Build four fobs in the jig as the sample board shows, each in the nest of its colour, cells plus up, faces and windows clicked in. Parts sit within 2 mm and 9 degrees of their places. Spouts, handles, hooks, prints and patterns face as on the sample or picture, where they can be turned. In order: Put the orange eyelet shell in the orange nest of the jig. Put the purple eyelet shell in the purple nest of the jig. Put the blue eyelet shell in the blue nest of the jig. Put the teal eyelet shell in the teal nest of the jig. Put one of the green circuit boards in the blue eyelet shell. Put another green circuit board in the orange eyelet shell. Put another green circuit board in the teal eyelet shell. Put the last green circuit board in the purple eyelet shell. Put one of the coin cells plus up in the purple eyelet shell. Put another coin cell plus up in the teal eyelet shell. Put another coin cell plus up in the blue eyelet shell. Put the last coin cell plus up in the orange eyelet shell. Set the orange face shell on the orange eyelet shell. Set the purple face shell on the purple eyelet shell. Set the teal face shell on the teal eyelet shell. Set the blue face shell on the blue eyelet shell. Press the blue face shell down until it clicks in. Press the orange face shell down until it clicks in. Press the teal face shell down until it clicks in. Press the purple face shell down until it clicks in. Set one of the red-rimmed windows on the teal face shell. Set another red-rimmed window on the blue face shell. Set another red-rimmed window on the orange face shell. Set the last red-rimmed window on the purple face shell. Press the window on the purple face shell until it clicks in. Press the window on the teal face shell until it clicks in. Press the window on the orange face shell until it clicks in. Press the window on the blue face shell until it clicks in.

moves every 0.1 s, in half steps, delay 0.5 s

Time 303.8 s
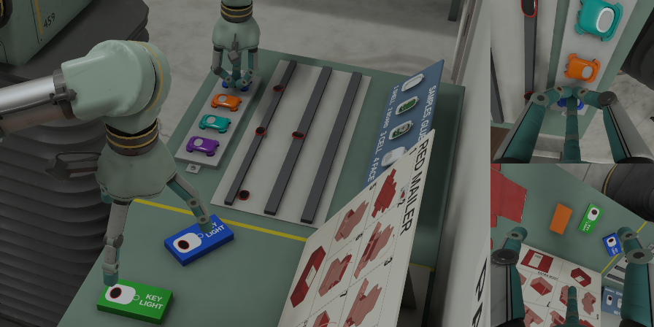C542 R468683419500600500536500593142t500418647i571541647m429541647e399638414 L496729563500600501413500451001t500509646i507496647m492495647e513646626

L499524502
L499528502
Lt500500501m501502501
Lt500500502i499502500m501503501
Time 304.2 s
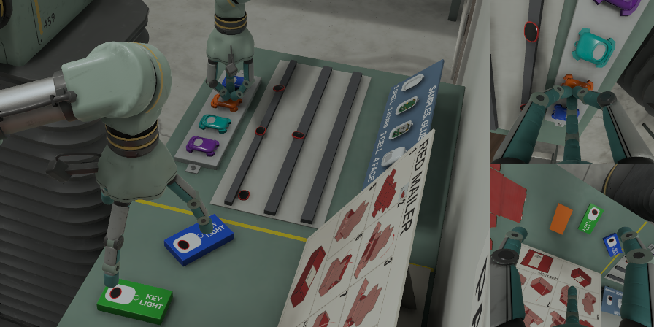C542 R468683419500600500536500593142t500418647i571541647m429541647e399638414 L494731558500600500415500447001t500509646i507496647m492495647e515648622

Li498502500m501504502
Lt500501503i498503500m501505502
Lt500502502i497504499m501506501
L499526504
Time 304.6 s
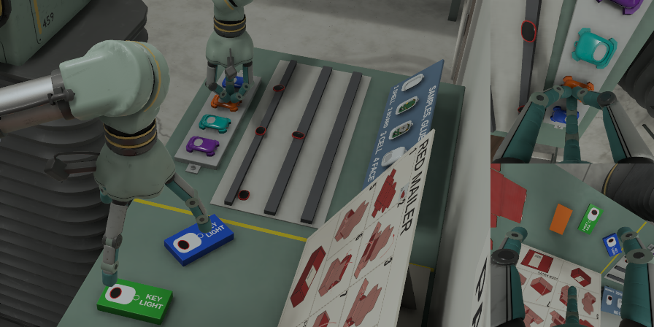C542 R467683419500600500536500593142t500418647i571541647m429541647e399638414 L494732558501600500415500447001t500508646i507495647m493495646e515649621

L499512504
L498496501e500490494
L495488489500496500500
L487482471500492500500t500499497i499499499m499498498
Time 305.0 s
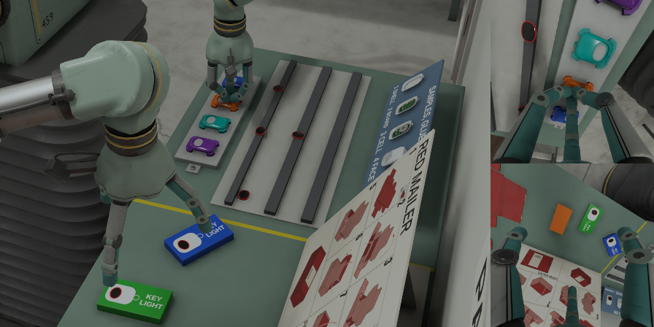C542 R467683419500600500536500593142t500418647i571541647m429541647e399638414 L494732558500600500415500447000t500507648i507496648m493496648e515649621

L478482442500484500500t500498497i500499499
L471484419500476500500t500498498m501498498
L472494421500478500500
L479502439499482498500
L488510468
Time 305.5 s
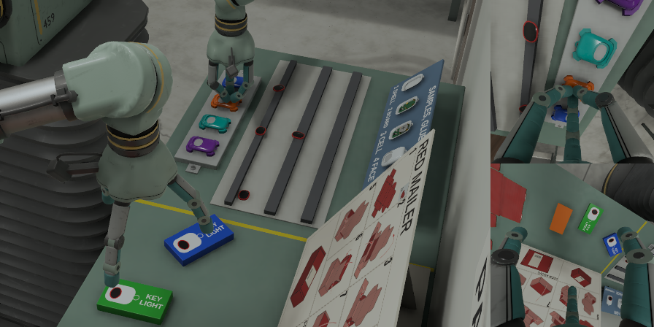C542 R468683419500600500536500593142t500418647i571541647m429541647e399638414 L494731557500600500416500446001t500510649i507497648m492498649e515647619

L495514489
L498516501
L499520502498500501500
L499524502
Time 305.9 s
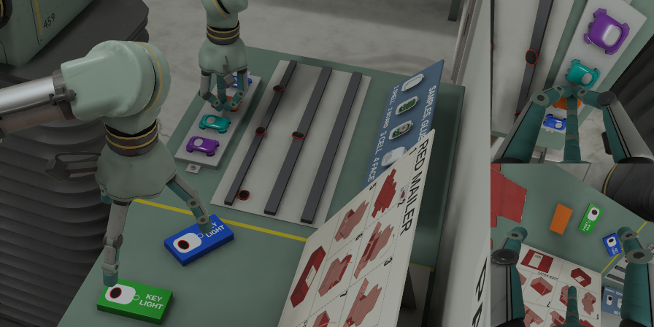C542 R468683419500600500536500593142t500418647i571541647m429541647e399638414 L490729544500600501423500436001t500509647i508496647m493495647e517648604

L499528502m501501500
Lt500500501i499501500m501503501
Li498501499m501504501
L501526504t500501502i497502499m501505501
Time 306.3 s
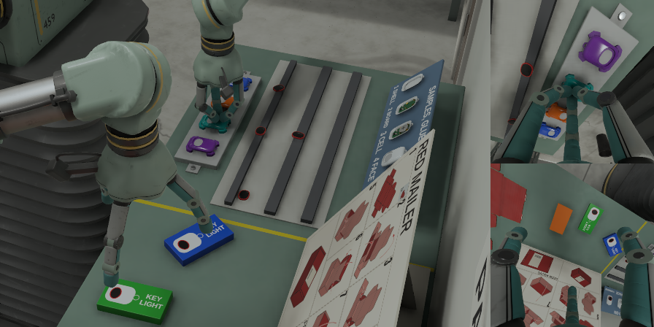C542 R468683419500600500536500593142t500418647i571541647m429541647e399638414 L489732542500600500425500434001t500508647i508496647m493495647e517650602

Lt500502502i497503499m501507501
Li498502500m501508501
L501526504
L499512502
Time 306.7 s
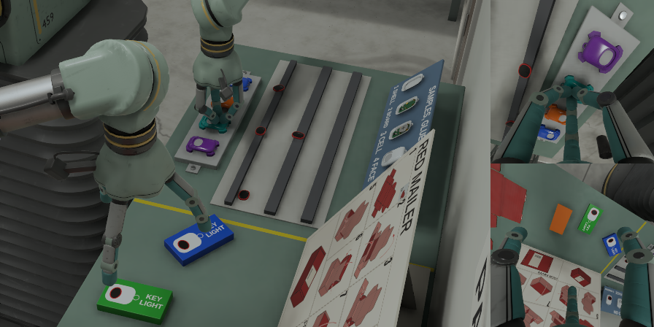C542 R467683419500600500536500593142t500418647i571541647m429541647e399638414 L489732541501600499425500434001t500507646i508495647m493495646e517651602

L498496501
L494488487500496500500
L486482469500492500500t500498498i499500499m498498498
L477482440500482500500i500499499m499495498
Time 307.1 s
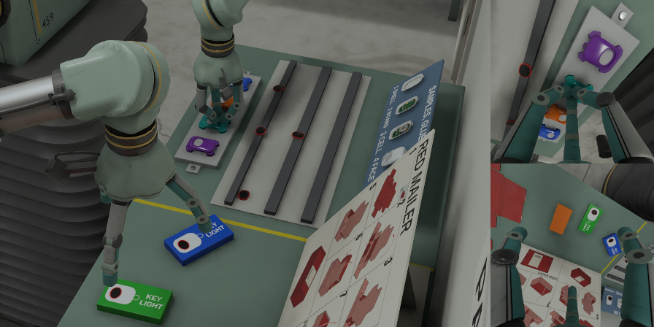C542 R467683419500600500536500593142t500418647i571541647m429541647e399638414 L489732542500600500425500434000t500508647i507496647m493496647e517651603

L471484419499476498500t500498498m501497498
L472494423499476498500
L480502441500482500500m501501500
L489510470
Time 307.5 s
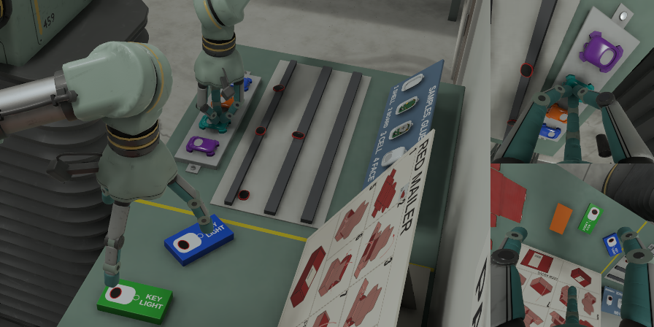C542 R468683419500600500536500593142t500418647i571541647m429541647e399638414 L489731540500600500426500433001t500511649i507497647m492499649e517650600

L495512489498496501500
L498516499
L499520502
L499522502
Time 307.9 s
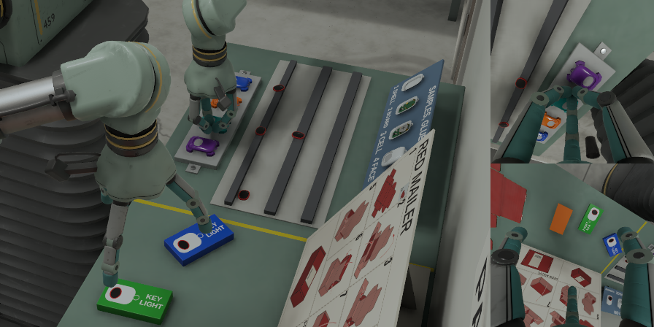C542 R467683419500600500536500593142t500418647i571541647m429541647e399638414 L485729527500600501435501424001t500509647i507495647m492495647e515651586

L499528502t500499500m501501500
Lt500499501m501502500
L501526504i499502500m501503501
L501526504t500500502i498503500m502505501
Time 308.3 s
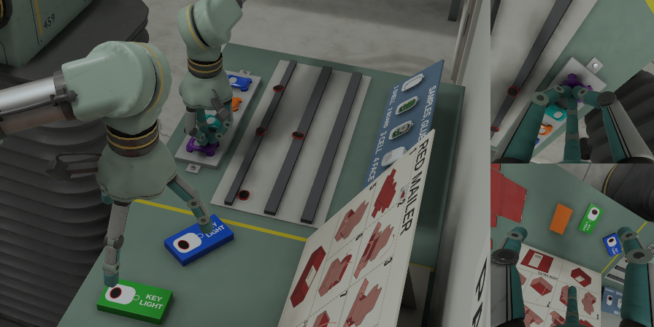C542 R468683419500600500536500593142t500418647i571541647m429541647e399638414 L484732525500600500437500422001t500509647i508495647m493495647e515653585

Lt500501502i498504500m502507501
Lt500502502i497505499m502508500
L501526504t500501499i500500499m500502499
L501510504t500500499i500499499m500500499
